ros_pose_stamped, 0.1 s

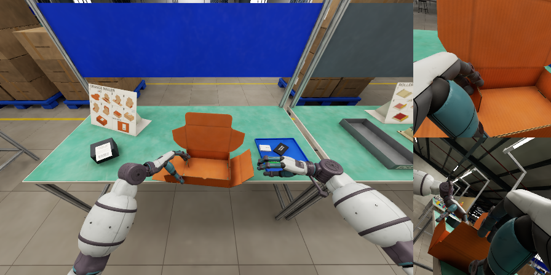R 525 -277 114, 22 74 -64, 11 63 77, 45, tips 21 25 154, 30 90 155, 6 91 155. L 571 118 66, 1 -67 -74, -99 9 -10, 114, tips 22 15 151, 34 -122 154, 4 -117 154. Base. Head 0 45. Camera 170 0 690, 71 0 -71, 0 -100 0
right_pose: {position: {x: 0.5253, y: -0.2766, z: 0.1145}, orientation: {x: 0.095, y: 0.899, z: 0.420, w: 0.076}}
right_gripper: {position: 0.0449}
right_thumb: {thumb_x: 0.0214, thumb_y: 0.0253, thumb_z: 0.1535}
right_index: {index_x: 0.0295, index_y: 0.0902, index_z: 0.1546}
right_middle: {middle_x: 0.0060, middle_y: 0.0909, middle_z: 0.1548}
left_pose: {position: {x: 0.5713, y: 0.1175, z: 0.0662}, orientation: {x: 0.617, y: -0.700, z: 0.275, w: 0.232}}
left_gripper: {position: 0.1141}
left_thumb: {thumb_x: 0.0223, thumb_y: 0.0151, thumb_z: 0.1514}
left_index: {index_x: 0.0336, index_y: -0.1217, index_z: 0.1535}
left_middle: {middle_x: 0.0043, middle_y: -0.1170, middle_z: 0.1544}
base: {forward: 0.0000, left: 0.0000, turn_left: 0.000}
head: {pan: -0.002, tilt: 0.785}

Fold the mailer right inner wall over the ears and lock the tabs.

right_pose: {position: {x: 0.5278, y: -0.2512, z: 0.0862}, orientation: {x: 0.096, y: 0.891, z: 0.437, w: 0.075}}
right_gripper: {position: 0.0450}
right_thumb: {thumb_x: 0.0215, thumb_y: 0.0261, thumb_z: 0.1531}
right_middle: {middle_x: 0.0059, middle_y: 0.0909, middle_z: 0.1549}
left_pose: {position: {x: 0.5714, y: 0.1167, z: 0.0603}, orientation: {x: 0.619, y: -0.698, z: 0.268, w: 0.239}}
left_gripper: {position: 0.0994}
left_thumb: {thumb_x: 0.0217, thumb_y: 0.0113, thumb_z: 0.1530}
left_index: {index_x: 0.0296, index_y: -0.1165, index_z: 0.1546}
left_middle: {middle_x: 0.0055, middle_y: -0.1170, middle_z: 0.1549}
base: {forward: 0.0001, left: 0.0000, turn_left: 0.000}
